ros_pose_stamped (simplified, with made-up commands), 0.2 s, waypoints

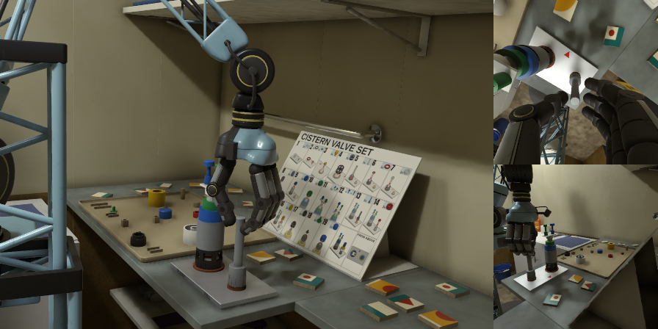R 58 -484 155, -1 0 -100, -77 -64 0, 27, tips 0 -26 176, 30 24 178, 0 24 178, -30 24 178. Base. Camera -818 -86 447, 89 -41 -19, -40 -91 6
pose: {position: {x: 0.0579, y: -0.4835, z: 0.1547}, orientation: {x: 0.904, y: -0.427, z: -0.005, w: 0.000}}
gripper: {position: 0.0267}
thumb: {thumb_x: 0.0000, thumb_y: -0.0259, thumb_z: 0.1757}
index: {index_x: 0.0303, index_y: 0.0240, index_z: 0.1783}
middle: {middle_x: 0.0000, middle_y: 0.0241, middle_z: 0.1781}
ring: {ring_x: -0.0303, ring_y: 0.0238, ring_z: 0.1779}
base: {forward: 0.0000, left: 0.0000, turn_left: 0.000}

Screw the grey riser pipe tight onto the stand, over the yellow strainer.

pose: {position: {x: 0.0579, y: -0.4836, z: 0.1545}, orientation: {x: 0.974, y: -0.225, z: -0.003, w: -0.003}}
gripper: {position: 0.0270}
thumb: {thumb_x: 0.0000, thumb_y: -0.0260, thumb_z: 0.1756}
index: {index_x: 0.0303, index_y: 0.0237, index_z: 0.1784}
middle: {middle_x: 0.0000, middle_y: 0.0244, middle_z: 0.1775}
ring: {ring_x: -0.0303, ring_y: 0.0238, ring_z: 0.1785}
base: {forward: -0.0001, left: 0.0000, turn_left: 0.000}
